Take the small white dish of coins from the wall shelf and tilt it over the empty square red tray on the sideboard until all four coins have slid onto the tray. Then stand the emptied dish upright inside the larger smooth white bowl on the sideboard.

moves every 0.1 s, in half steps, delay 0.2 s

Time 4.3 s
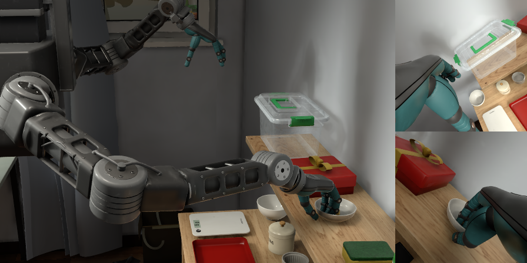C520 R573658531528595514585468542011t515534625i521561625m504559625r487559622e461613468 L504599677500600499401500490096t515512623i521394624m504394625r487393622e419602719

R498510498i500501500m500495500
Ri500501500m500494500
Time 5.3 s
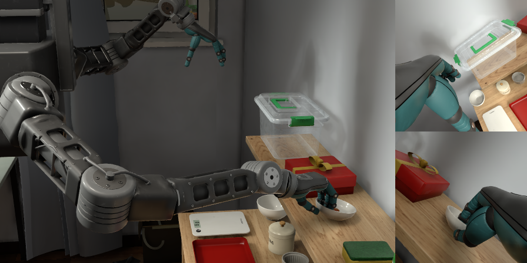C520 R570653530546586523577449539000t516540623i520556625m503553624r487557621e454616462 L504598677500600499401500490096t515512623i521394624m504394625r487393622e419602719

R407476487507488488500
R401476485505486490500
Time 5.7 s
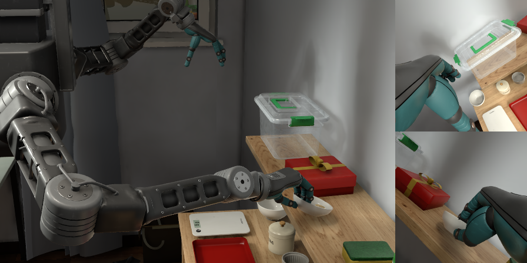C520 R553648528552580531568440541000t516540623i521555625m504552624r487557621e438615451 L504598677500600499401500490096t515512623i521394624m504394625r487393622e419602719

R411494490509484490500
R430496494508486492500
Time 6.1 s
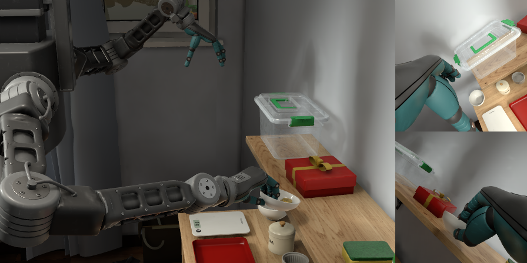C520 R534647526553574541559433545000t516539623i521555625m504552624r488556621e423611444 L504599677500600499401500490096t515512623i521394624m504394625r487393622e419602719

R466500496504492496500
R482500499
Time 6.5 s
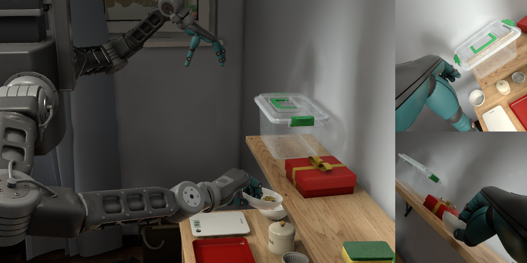C520 R527647526553571546554430547000t516539623i521555625m504552625r488556621e418609442 L504599677500600499401500490096t515512623i521394624m504394625r487393622e419602719

hold
hold
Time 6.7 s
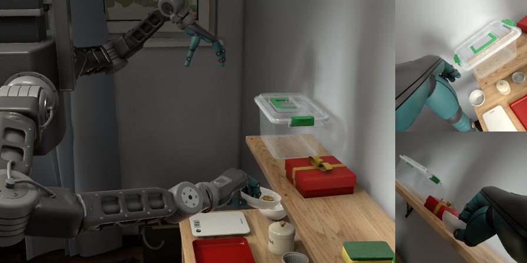C520 R527646526553571547553429547000t516539623i521555625m504552625r488556621e418609442 L504599677500600499401500490096t515512623i521394624m504394625r487393622e419602719

hold
B500502500
B500508500
B500516500
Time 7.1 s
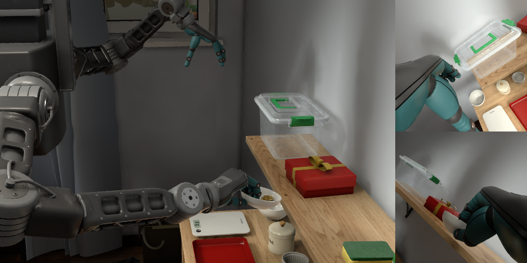C520 R527646526553571547553429547000t516539623i521555625m504552625r488556621e418609442 L504599677500600499401500490096t515512623i521394624m504394625r487393622e419602719

B500525500
Rm500499499r500497499 B500534501
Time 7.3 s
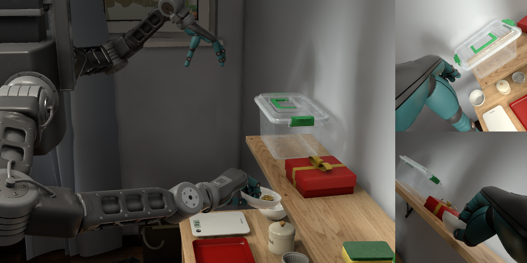C520 R527646528553571547553429547000t516539623i521555625m504552625r488556621e417609445 L504599679500600499401500490096t515512623i521394624m504394625r487393622e419602721

B500542501
B500549501
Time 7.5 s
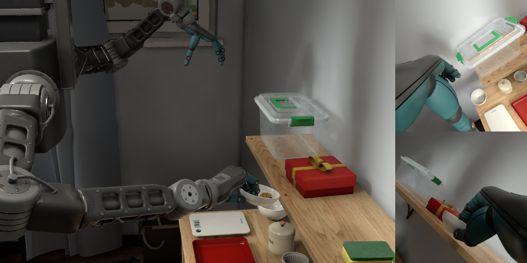C520 R526646533553571547553429547000t516539623i521555625m504552625r488556621e417609451 L503599684500600499401500490096t515512623i521394624m504394625r487393622e418602728

B499554500
B499560500
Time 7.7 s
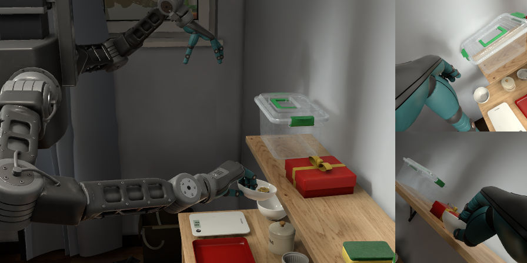C520 R525646542553571547553429547000t516539623i521555625m504552624r488556621e416609461 L502599694500600499401500489096t515512623i521394624m504394625r487393622e417602738

B500565501
Rt498510497r500496498 B501569501
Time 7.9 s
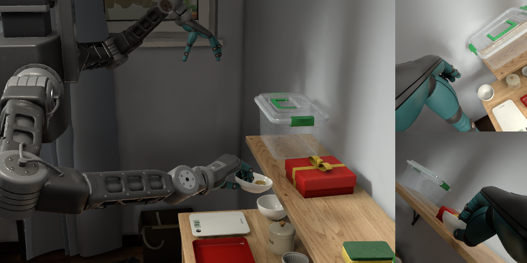C520 R524646554553571547553429547000t516539623i521555625m504552624r488556621e414609473 L501599705500600499401500489096t515512623i521394624m504394625r487393622e415602749

B500572501
B499574501
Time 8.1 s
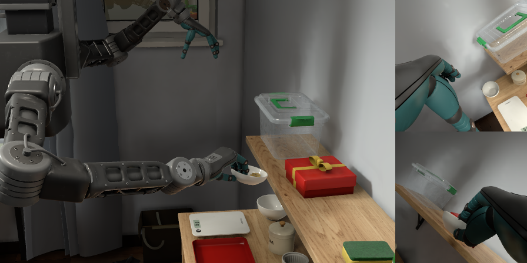C520 R523646568553571547553429547000t516539623i521555625m504552624r488556621e413609487 L499599719500600499401500489096t515512623i521394624m504394625r487393622e414602763

B500576501
B501576501
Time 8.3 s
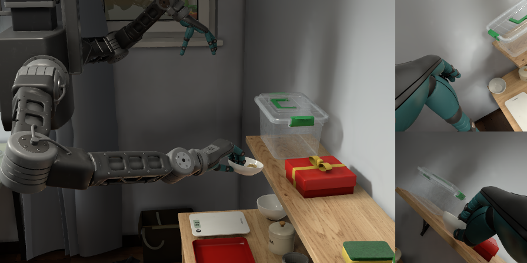C520 R521646583553571547553429547000t516539623i521555625m504552624r487555621e412609502 L497599734500600499401500489096t515512623i521394624m504394625r487393622e412602779

B500575501
B499573501
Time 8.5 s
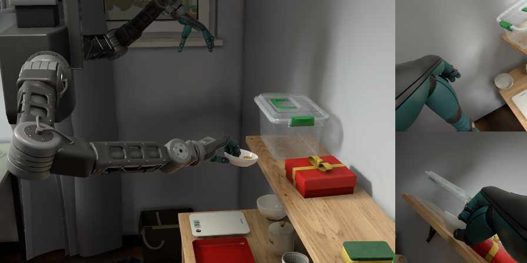C520 R519646598553571547553429547000t516539624i521555625m504552624r487555621e410609518 L496599749500600499401500489096t515512623i521394624m504394625r487393622e410602794

B500570501
B501566501
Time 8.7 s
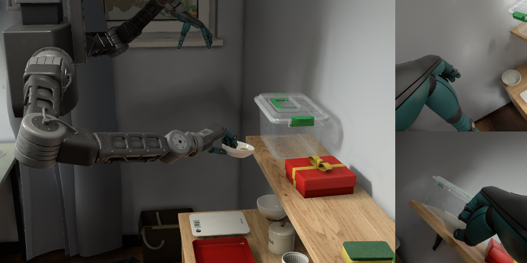C520 R518646614553571547553429547000t516539624i521555625m504552624r487555621e408609533 L494599765500600499401500489096t515512623i521394624m504394625r487393622e408602809

B500562501
B500556501
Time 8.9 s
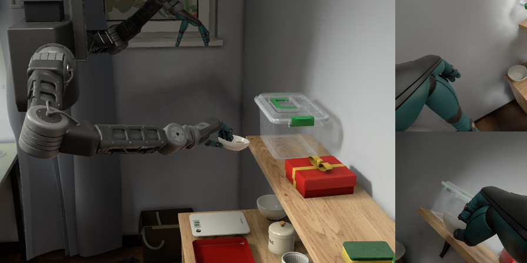C520 R516646628553571547553429547000t516539624i521555625m504552624r487555621e407609547 L492599779500600499401500489096t515512623i521394624m504394625r487393622e406602823

B500550500
Ri500491496m500500501r501497499 B500543500
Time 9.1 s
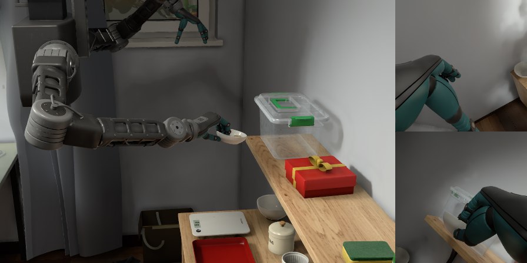C520 R515646641553571547553429547000t516539624i521555625m504552624r487555621e406609559 L490598792500600499401500489096t515512623i521394624m504394625r487393622e405602835

B500536500
B501528501
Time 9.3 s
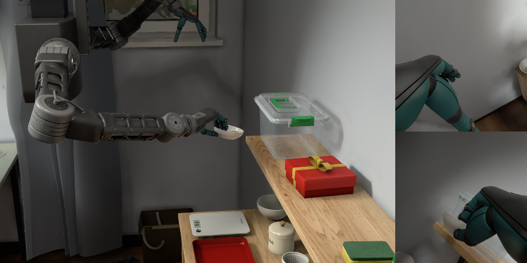C520 R514646651553571547553429547000t516539624i521555625m504552624r487555621e405609568 L489598802500600499401500489096t515512623i521394624m504394625r487393622e404602844

Rt498511496i499492497m500497498 B501520501
B500511500
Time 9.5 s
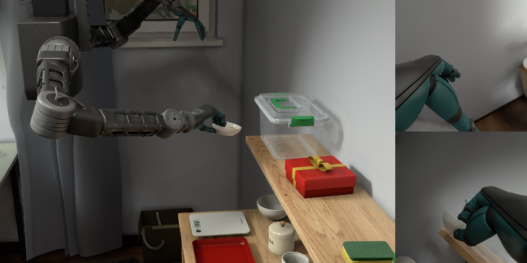C520 R513647658553571547553429547000t516539624i521554624m504552625r488556621e405609574 L488598809500600499401500488096t515512623i521394624m504394625r487393622e403602850

hold
hold
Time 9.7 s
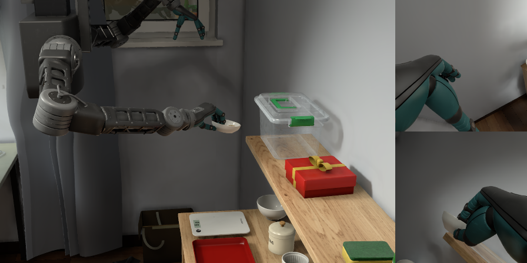C520 R513646662553571547553429547000t516539624i521554624m504552625r488555621e404609577 L488598813500600499401500488096t515512623i521394624m504394625r487393622e402602853

hold
hold
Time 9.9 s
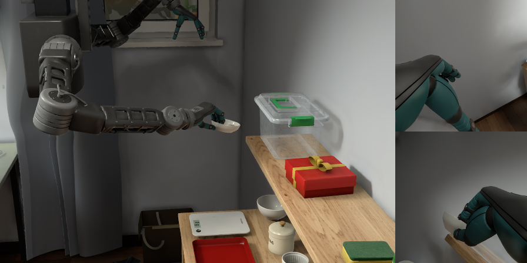C520 R513647662553571547553429547000t515539624i521554624m504552624r488555621e404609577 L488599813500600499401500488096t515512623i521394624m504394625r487393622e403602853

hold
hold
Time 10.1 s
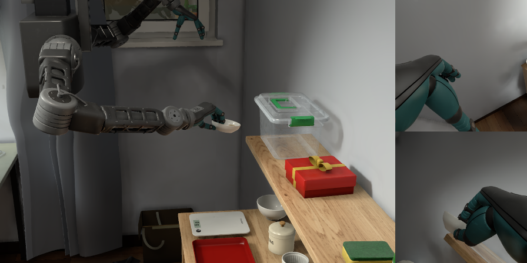C520 R513646662553571547553429547000t515539624i521554624m504552624r488555621e404609577 L488599813500600499401500488096t515512623i521394624m504394625r487393622e403602853

R500500500 L500502500
R500506500 L500506500
R500512500e500512500 L500512500e500514500
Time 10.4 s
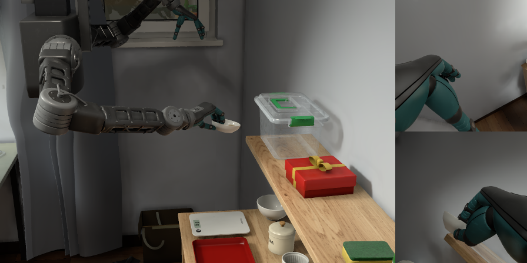C520 R513646662553571547553429547000t515539624i521554624m504552624r488555621e404609577 L488599813500600499401500488096t515512623i521394624m504394625r487393622e403602853

R500520500e500520500 L500520500e502522500
R500526500e500528498 L500528500e502532500
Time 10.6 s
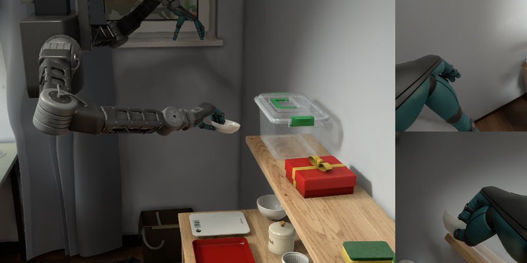C520 R513648662553571547553429547000t515539624i521554624m504552624r488555621e404610577 L488600813500600499401500488096t515512623i521394624m504394625r487393622e402603853

R500532500e500534500 L500532500e502534500
R500540500e500542500 L500540500e500540500
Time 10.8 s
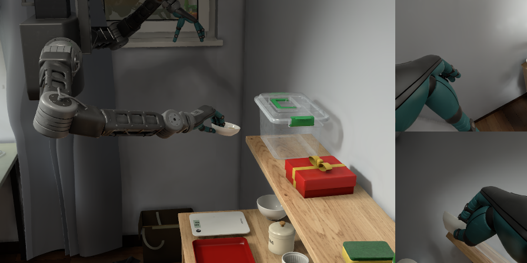C520 R513651662553571547553429547000t515539624i521554624m504552624r488555621e404613577 L488603813500600499401500488096t515512623i521394624m504394625r487393622e402606853

R500546500e500548500 L500546500e498544500
R500552500e500554502 L500554500e496550500
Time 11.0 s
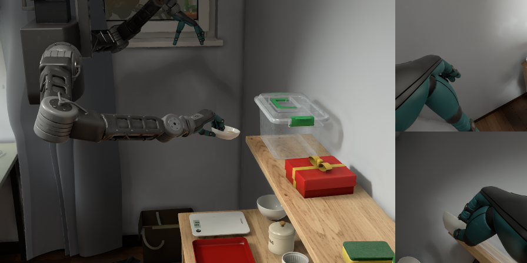C520 R513655662553571547553429547000t515539624i521554624m504552624r488555621e404617577 L488607813500600499401500488096t515512623i521394624m504394625r487393622e403610853

R502552500e500552502 L500554500e496548500
R502548500e500548502 L500550500e496544500
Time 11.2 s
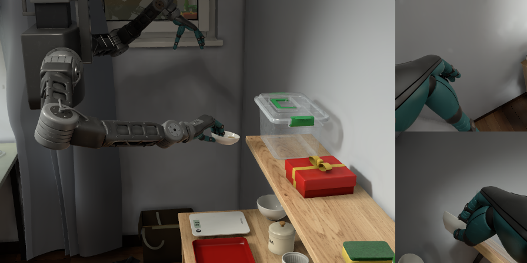C520 R512660662553571547553429547000t515539624i521554624m504552624r488555621e404622577 L488612813500600499401500488096t515512623i521394624m504394625r487393622e402615853

R500542500e500542500 L500542500e498540500
R498540500e500540500 L500540500e502540500
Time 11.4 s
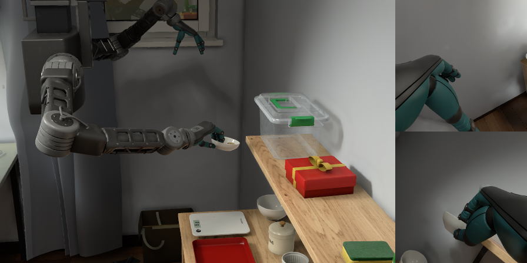C520 R513665662553571547553429547000t515539624i521554624m504552624r488555621e404627577 L488617813500600499401499488096t515512623i521394624m504394625r487393622e402620853

R500540500e500542500 L502542500e502542500
R500542500e500544500 L500544500e500544500
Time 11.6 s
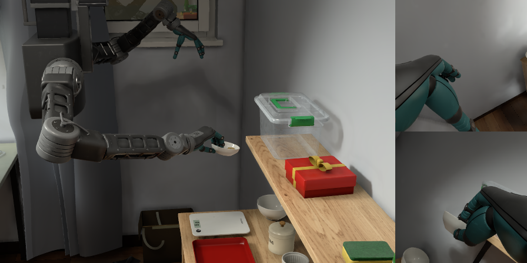C520 R513669662553571547553429547000t515539624i521554624m504552624r488555621e404631577 L488621813500600499401500488096t515512623i521394624m504394625r487393622e402624853

R500544500e500546500 L500544500e500544500
R500548500e500548500 L500546500e500546500
